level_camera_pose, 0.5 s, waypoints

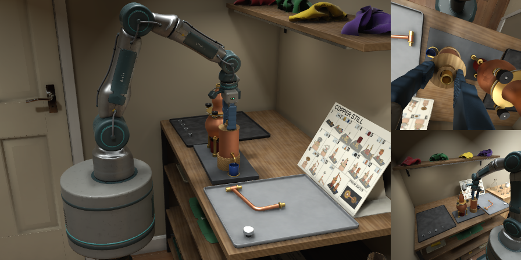R 117 616 1684, 0 100 9, -20 -9 97, 46. Base. Camera 825, -1 36 93, 100 2 0
R529654671500600509480491597046 B500500500

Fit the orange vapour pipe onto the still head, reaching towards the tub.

R529645671500600509481491598046
